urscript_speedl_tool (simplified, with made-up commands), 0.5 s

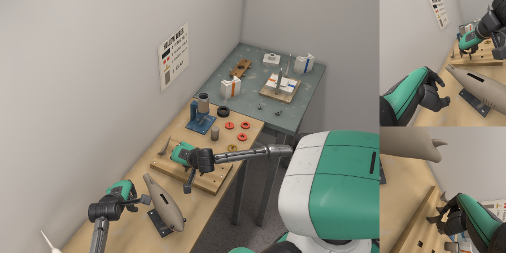R -22 978 828, 17 86 48, -88 -9 47, 5, tips 15 33 124, 16 62 125, 7 43 74, -10 40 66, -22 39 60. L -175 921 622, 21 96 19, 15 16 -97, 16, tips 15 -25 124, 16 -69 126, 6 -43 74, -10 -40 66, -22 -39 59. Base. Camera 1056, 0 69 72, 100 1 0

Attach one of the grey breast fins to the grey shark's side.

right: speedl(in_tool([0.005, -0.001, 0.006, 0.00, 0.00, 0.00]), a=5)
right: rq_move(255)
right: set_thumb([-0.002, 0.006, 0.004])
right: set_index([0.001, -0.006, 0.003])
right: set_middle([-0.002, 0.000, 0.002])
right: set_ring([-0.002, -0.001, 0.001])
right: set_little([0.000, 0.000, 0.002])
left: speedl(in_tool([0.000, 0.000, 0.000, 0.00, 0.00, 0.00]), a=5)
left: rq_move(213)
left: set_thumb([0.000, 0.000, 0.000])
left: set_index([0.000, 0.000, 0.000])
left: set_middle([0.000, 0.000, 0.000])
left: set_ring([0.000, 0.000, 0.000])
left: set_little([0.000, 0.000, 0.000])
set_base([0.000, 0.000, 0.000])
